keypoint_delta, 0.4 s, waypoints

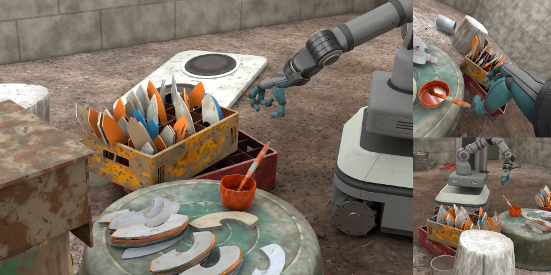R 150 620 1427, -14 98 -11, -75 -4 67, 21, tips 13 16 91, 14 62 92, 5 36 62. Camera 1025, 1 43 90, 100 -2 0

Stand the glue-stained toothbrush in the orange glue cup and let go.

R508455503504500498497500504t500500500i499500500m500500500
